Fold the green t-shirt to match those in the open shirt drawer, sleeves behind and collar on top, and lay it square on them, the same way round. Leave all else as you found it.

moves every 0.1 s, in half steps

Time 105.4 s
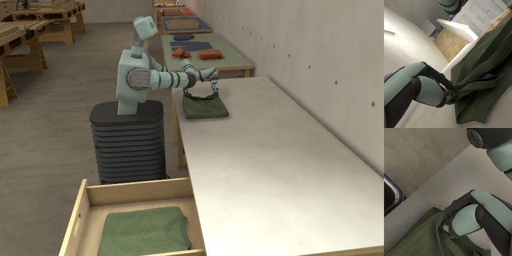C526 R485687751507587451488550586001t514535603i518549605m503548605e491637680 L534688758507583445489556582000t512461602i518456605m501457604e460671791

R497502503510500501500t500507497i500493497m501498498e506498492 L498502506t502495498i499507497m502501499
R497496503509500502500t499492501i500504500m501505500 L496496505t500512503i500492500m501491501
R496494505509500502500t499493502i501502500m501503500e505496497 L495496506t500509503i499496500m500495501
R496492507510500501500t498487501i500508500m500508500 L498494509t500515502i499492499m501491500
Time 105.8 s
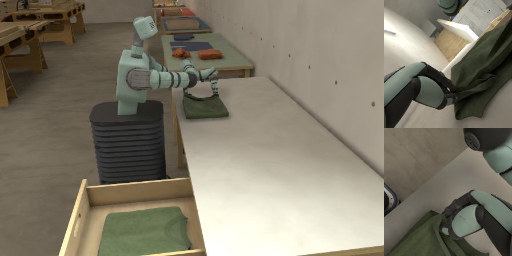C526 R485687753506590457487544589010t513528604i518551605m504552605e492637679 L534688760508583445489556582005t513469604i518451605m503451605e460671792

R498492509510500501500t499493501i500504500m500503500e505490494 L498492509504500501500t500506501i500497500m501497501
R497490510514500502500t500492500i500508500m500507500e509486492 L497488510510500501500t500508500i500493500m500493500
R494484513521500502500t500498500i500502500m500502500e513490485 L496482515514500502500t500502500i500498500m500498500
R494474516527500505500t500494500i500507500m500507500e514500478 L494474519523500504500t500507500i500493500m500493500
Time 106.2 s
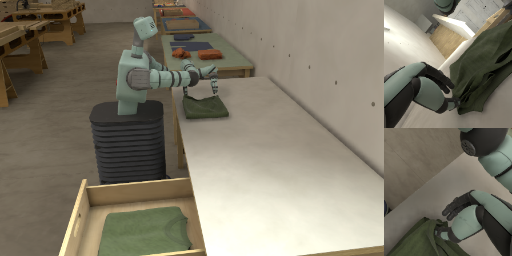C526 R484685756505595469487531594024t512521604i518558605m504558605e495634676 L534686764507588452488548587019t513476604i517445605m504445605e460669794

R496466517529500506500t500498500i500502500m500502500 L494464516530500505500t500502500i500498500m500498500
R498464509525500505500t500493500i500507500m500507500 L496462507531500503500t500507500i500493500m500493500
R498464499519500503500t500498500i500502500m500502500 L497462500529500503500t500502500i500498500m500498500
R500464494517502501500t500494500i500505500m500505500 L498462496527500505500t500507500i500493500m500493500
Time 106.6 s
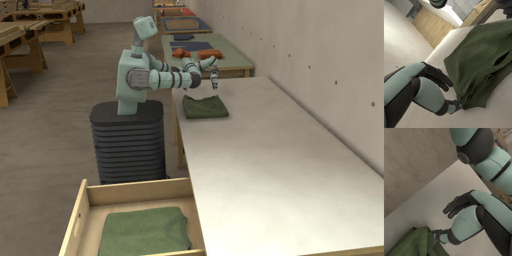C526 R484678759502599485486516598034t512516604i518563605m504563605e498635671 L533679766504596471487529595029t512481605i518440605m504439605e461662799

R500466494514500502500t500498500i500502500m500502500 L498464493526500504500t500502500i500499500m500499500
R500464484513500503500t500495500i500504500m500504500 L501462483524500502500t500507500i500494500m500494500
R501464474512500502500t501498500i500502500m500502500 L502462473523500504500t500502500i500499500m500499500e528472492
R502464470512500502500t501496500i500503500m500503500 L502462467523500504500t500506500i500495500m500495500
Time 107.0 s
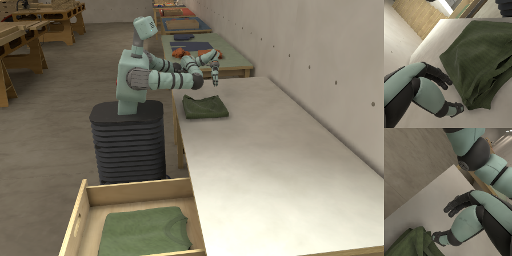C526 R484670756501600496486504599042t513512604i518567605m504567605e501634664 L534671763501600492486508599039t512486605i518435605m504435605e465655800

R502466470512500502500 L502464470521500502500
R500478482t500498500 L500476482
L498490493503500500500
hold
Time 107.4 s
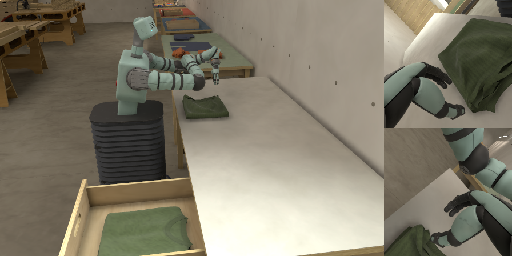C526 R485667753500600500486500599046t513510604i518568605m503568605e503634659 L534667760500600500486500599046t512490605i518432605m503432605e468651799

R498498499
B500500499
B500500492
B500500479
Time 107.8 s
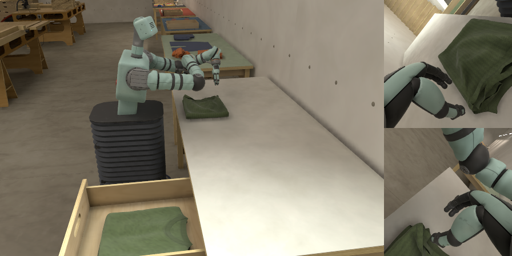C526 R486667751500600500488500599046t513510604i518568605m503568605e502634658 L535667758500600500488500599046t512490605i518432605m503432605e469651799

B500500465
B500500452
B500500441
B500500434
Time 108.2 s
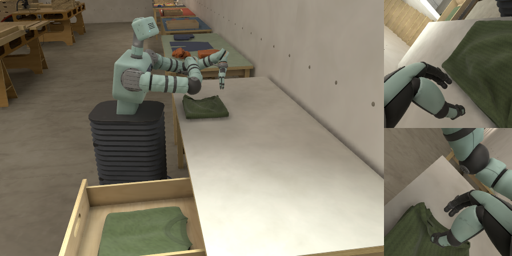C526 R493667740500600500501500600046t513510604i518568605m503568605e497634644 L543667740500600500501500600046t512490605i518432605m503432605e484651788

B500500430
B500500430
B500500434
B500500440
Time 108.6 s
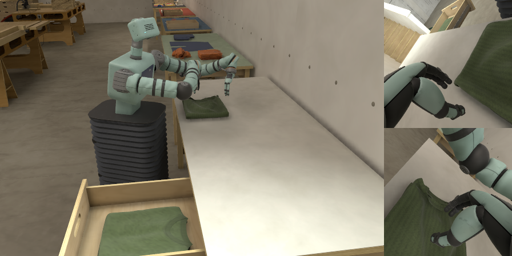C526 R502667717500600500524500597046t513510604i518568605m503568605e485634625 L551667705500600500524500597046t512490605i518432605m503432605e503651769

B500500449
B500500462
B500500476
B500500490
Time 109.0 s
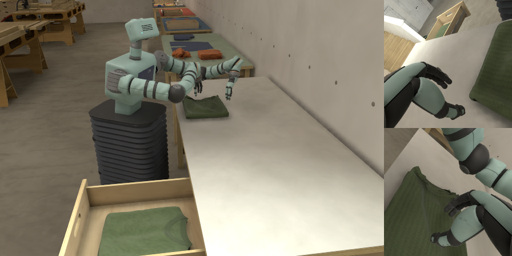C526 R504667706500600500534500594046t513510604i518568605m503568605e477634616 L551667690500600500534500594046t512490605i518432605m503432605e512651756

hold
hold
R494498492497514503500 L496498499501498498500 B500500500
R490498484495526506500 L493500496504494498500
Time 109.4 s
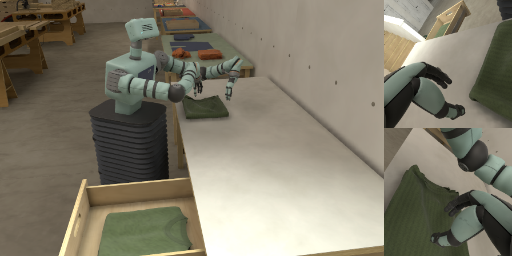C526 R504667706499600499538501592046t513510604i518568605m503568605e476633615 L551668690501600500534500594046t512490605i518432605m503432605e512651756

R489498482494530508500 L493500496506492500500
R489498482494530508500 L494500498503494500500
R489498482494530508500 L494500498503494500500
R489500482492530509500 L494500498504492498500
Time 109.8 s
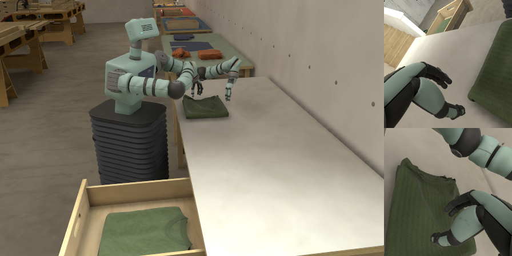C526 R502668702491599495561510579046t513510604i518568605m503568605e477628613 L550669689501600504528496596046t512490605i518432605m503432605e511651756

R489498482494530508500 L494500498504494498500
R490498481494530508500 L493500496504494498500
R490498481494530508500 L493500496504494498500
R489500482492530509500 L494500498503494500500
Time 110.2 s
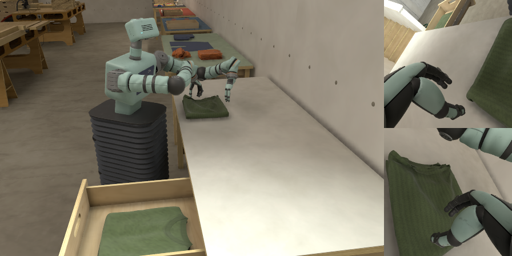C526 R500668698483598493576517562046t513510604i518568605m503568605e477622613 L550669689502600507523493597046t512490605i518432605m503432605e511651757

R489498482492530509500 L494500498503492500500
R489498482494530508500 L493502499504492498500
R490498481494530508500 L493500499506494500500
R490500481494532508500 L494500498504494501500t500499500
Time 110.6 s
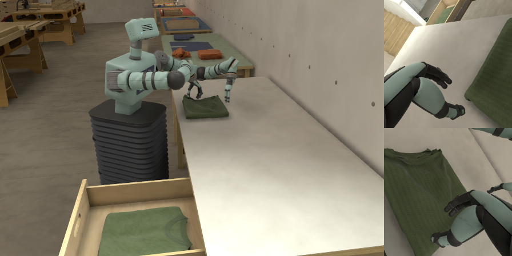C526 R498668694476597493586525544046t513510604i518568605m503568605e477616613 L549670689501600510518490598046t512490605i518432605m503432605e511651758

R489500482494530508500 L494500498503494500500
R489500482492530509500 L494500498504494498500
R490498484492530509500 L494500498504492498500
R491498482492530506500e499484507 L494502498504492498500
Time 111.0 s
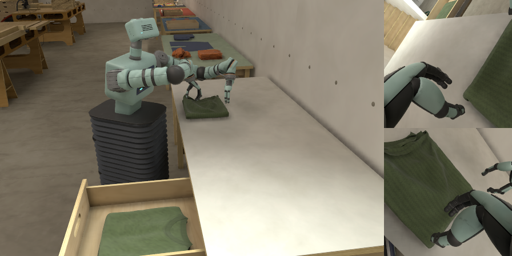C526 R496669690467594495593533518046t513510604i518568605m503568605e477610615 L548671689501599513512487598045t512489605i518432605m503432605e511651758

R493502481493532505500 L493504496504494498500
R496508480495534506500 L493504496506494500500
R499508483495534506500 L494504498506492500500
R499508483493534505500 L494506498506492500500
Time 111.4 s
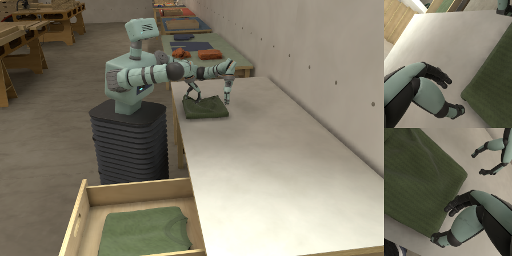C526 R495671687462593500592537492046t513510604i518568605m503568605e476606616 L547673688501599517507483598045t512489605i518432605m503432605e511651758

R496508483493534505500 L494506498506492500500
R496508483495534506500 L494506498506492500500
R499508483495534506500 L493506496506494500500
R499508483493534505500 L493506496507494501500
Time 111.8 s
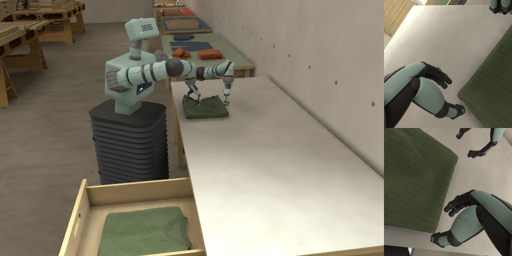C526 R495673683459591506585541467046t513510604i518568605m503568605e476602618 L546675688500598522501478598045t512489605i518432605m503432605e511652758

R496508483493534505500 L494506498507492501500
R496508483495534506500 L494506498506492500500
R497508482495534506500 L495504496506492500500
R497508482495534506500 L495506496506492500500
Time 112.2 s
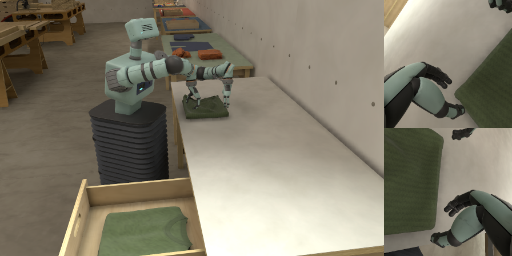C526 R495676680457590512573542446046t513510604i518568605m503568605e475600620 L546677688498597526496474596045t512489605i518432605m503432605e511651757

R496510489497534503500e502504504 L494508498506494500500
R497512495498532499500 L494508498506496500500
R495512496498532499500 L495510496506496500500
R494512498500532500500 L495510496507496501500
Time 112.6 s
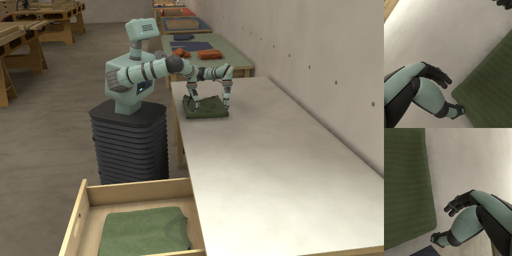C526 R494679679461589523554542427046t513510604i518568605m503568605e475599622 L545680688497595531492469595045t512489605i518432605m503432605e511652757

R494512498500532500500 L495510496507496501500
R495512496500532500500 L495510496506496500500
R495512496500532500500 L495510496506496500500
R495514496500532500500 L495510496507496501500
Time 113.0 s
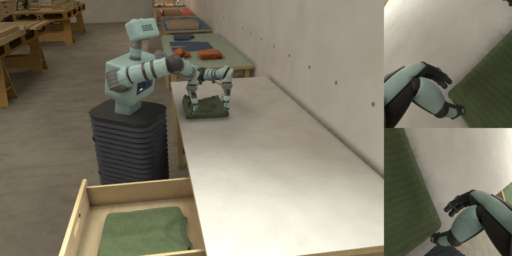C526 R494683679468589532534542416046t513510604i518568605m503568605e475599623 L545683687495593535489464593045t512489605i518432605m503432605e512652755

R495514496500532500500e497488513 L495510496507496501500
R494510498500528500500e494480519 L495508496506496500500
R496504499500518500500e498492514 L496504499503496500500
hold
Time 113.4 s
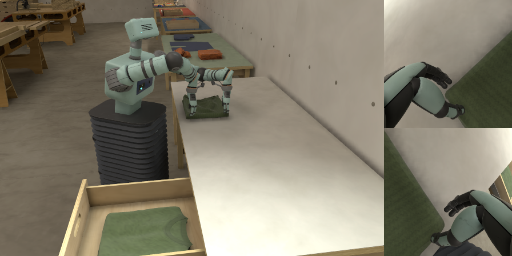C526 R494685679474589537519542411046t513510604i518568605m503568605e475596626 L544685687494592538487461591045t512489605i518432605m503432605e512652754

hold
R498496499
hold
hold
R496504502 L497504500
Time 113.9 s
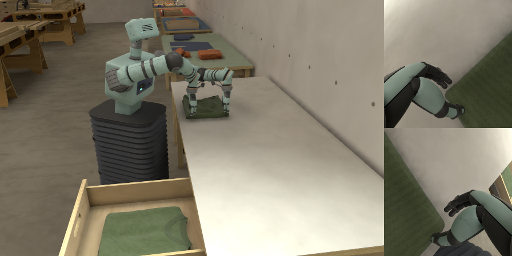C526 R494685679474589537519542411046t513510604i518568605m503568605e475596626 L544685687494592538487461591045t512489605i518432605m503432605e512652754

R496512505 L497512497
R496516505 L498514496
R496516505 L498514499
R496514505 L497516497e492518491
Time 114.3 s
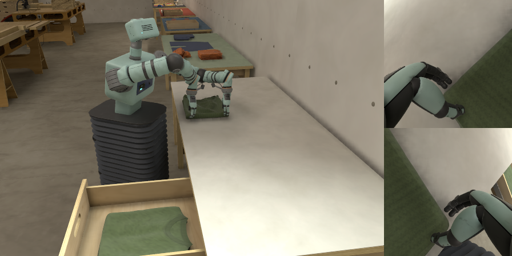C526 R493689680474589537519542411046t513510604i518568605m503568605e476599628 L545689687494592538487461591045t512489605i518432605m503432605e511654753

R496514505 L497514497e493518489
R496516502 L497514497
R496514499 L497514497
R498506499 L498506499
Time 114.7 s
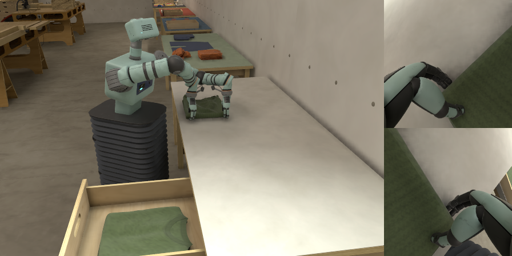C526 R493693681474589537519542411046t513510604i518568605m503568605e476602629 L544693686494592538487461591045t512489605i518432605m503432605e510657752

Rt500503500i500498500m500498500 Lt500498500i500502500m500502500
R497498500t500507500i500496500 L496496502t501494500i500504500
R496498502t500503500i500498500 L497498503t500498500i500502500m500502500
R497498503t500505500i500497500m500498500 L497498503t501494500i500504500m500503500
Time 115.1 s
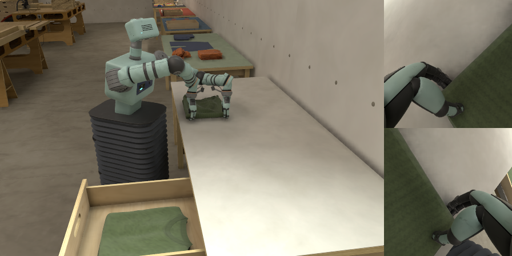C526 R493693681474589537519542411040t513514604i518566605m504567605e476602629 L544693686494592538487461591040t513486605i518434605m504433605e509657753

Rt501518496i500488498m500493499 L497498503t501484497i500510499m500507499
R496498502t503531490i499479495m500488497 Lt500498500i500503500m500504500
R496500502t504535485i499476492m500485496 L496498502t501488497i500509498m500506499
R497500503t502523490i499483494m500488497 L496498502t502478492i500516495m500509497
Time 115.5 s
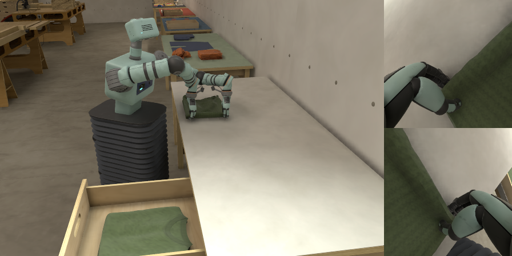C526 R493693682474589537519542411006t515535600i517552603m504556603e476602630 L544694687494592538487461591025t513478604i518441605m504439605e509658753

Rt501511496i500489497m500494499 L497498503t503469487i499521493m500512496
R496498502t500506499i500492499m500497501 L497498503t502477490
R496498502t500504499i500493499 Lt502484493i499512496m500506499
R497500503t499502500i500495499 L497500500t501487495i500510497m500504500
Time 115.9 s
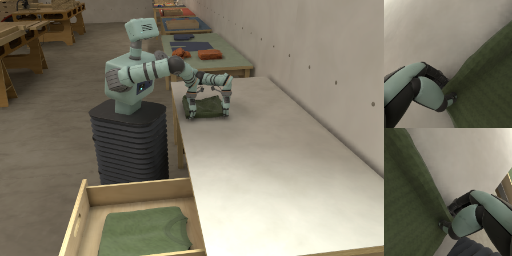C526 R493694682474589537519542411005t515534601i517552604m503553604e476602631 L544694688494592538486461591005t514466601i517449603m503448602e509658754

Rt499501500i500496499m500498500 L497500503
R499500502t499500501i500497500 L497500503t501488496i500510498
R497498503t499502500i500496499 L497500503t501486495i500512497m500505499
R497498503t500512496i500490497m500496499 L497500503t502483492i500514495m500506498
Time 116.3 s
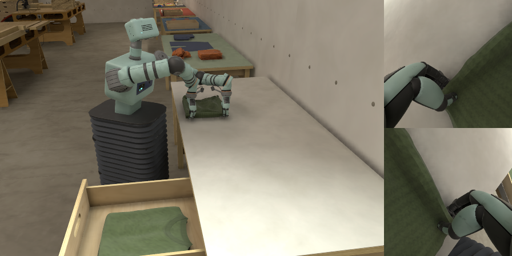C526 R493694683474589537519542411007t514532603i517551605m503552604e476603631 L544694688494592538487461591005t513466602i517449604m503448603e509658754

R497498503t502521490i500484493m501492497 L497500503t503478489i500517493m501508497
R497500503t503527484i499479490m501489495 L499500504t503475487i499519492m501509497
Rt503527484i499479490 L499500504
Rt502526485m500490496
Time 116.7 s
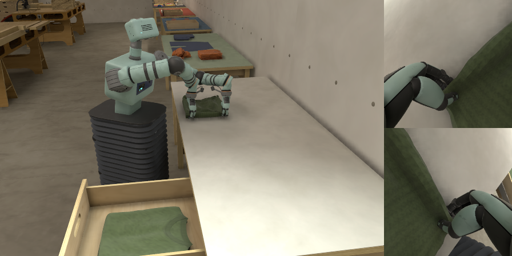C526 R493694684474589537519542411003t516534602i519550604m504550604e477603632 L544694689494592538487461591003t515467603i523452604m504450604e509658755

R497498500t501525486i498480491 Lt501477489i493514494
Rt502526485i499478490m500489496 Lt501475488i492515494m500510496
Rt503528483i499477489m500489495 Lt502473486i494517492
Rt503529483m500489495 Lt504471483i498522489m500511495
